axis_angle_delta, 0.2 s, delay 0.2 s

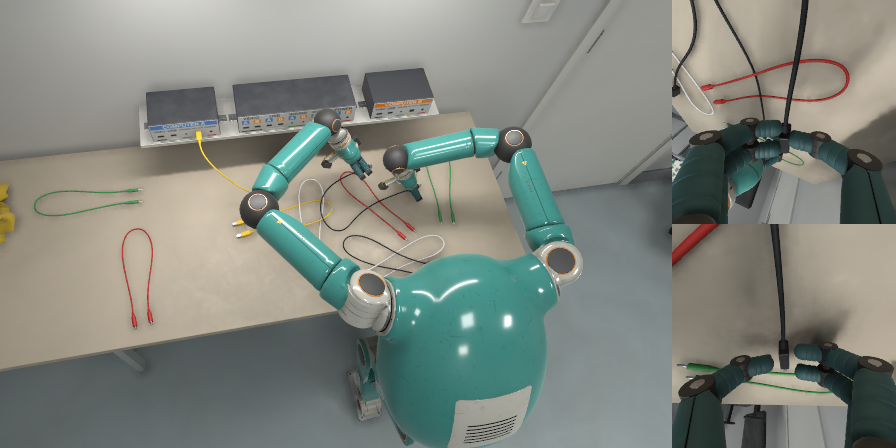R 491 -51 19, 9 -44 -89, 98 22 0, 19, tips 0 -19 130, 12 18 130, -12 18 130. L 530 111 92, -15 -50 -85, 94 20 -28, 5, tips 0 12 130, 12 -9 131, -12 -10 130. Base. Camera -224 472 1347, 42 -18 -89, -20 -97 10

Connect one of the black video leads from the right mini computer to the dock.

right position: 0.0 0.0 -1.5; rotation: 0.81 -0.59 -0.08 0.2; gripper: 2.0; thumb: 0.0 0.0 -0.1; index: 0.0 0.0 0.0; middle: 0.0 0.0 0.0
left position: 0.0 0.0 0.0; gripper: 0.0; thumb: 0.0 -2.2 -1.8; index: 0.0 1.8 -1.4; middle: 0.0 1.7 -1.0
base: 0.0 0.0 0.0
